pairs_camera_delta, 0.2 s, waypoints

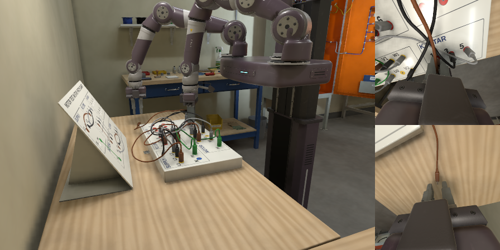R -250 -69 1254, 3 95 32, -99 7 -13, 24. L 18 -24 1092, 4 95 31, 19 -31 93, 12. Base. Camera 1210, -3 -95 -31

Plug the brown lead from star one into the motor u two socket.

R: position x=-2 y=+14 z=-10 rotation rx=-0.1 ry=+2.5 rz=+1.1 | L: position x=-1 y=+2 z=+0 rotation rx=-0.1 ry=-0.1 rz=+0.3 grip=-12 | base forward=+0 left=+0 turn_left=+0.0
